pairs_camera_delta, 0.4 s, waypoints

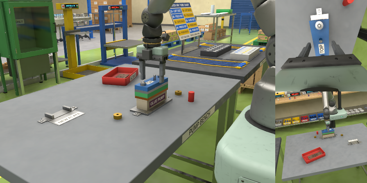R 55 -52 986, 2 95 33, 82 17 -54, 72. Base. Camera 383, -1 -95 -32

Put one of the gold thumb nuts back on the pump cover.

position x=-42 y=-20 z=-49 rotation rx=-0.4 ry=-4.1 rz=-1.1 grip=-30 | base forward=+0 left=+0 turn_left=+0.0
